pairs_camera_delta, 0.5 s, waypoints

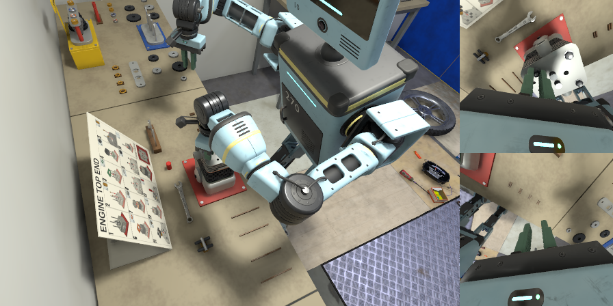R -150 -329 1016, -8 59 80, -93 -34 16, 21. L -65 2 869, -8 58 81, 34 -75 57, 12. Base. Camera 920, 8 -59 -81

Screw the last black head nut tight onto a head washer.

R: position x=+1 y=+0 z=+0 rotation rx=-0.5 ry=+0.0 rz=+0.0 | L: rotation rx=+0.0 ry=+0.2 rz=-0.4 grip=+15 | base forward=+0 left=+0 turn_left=+0.0
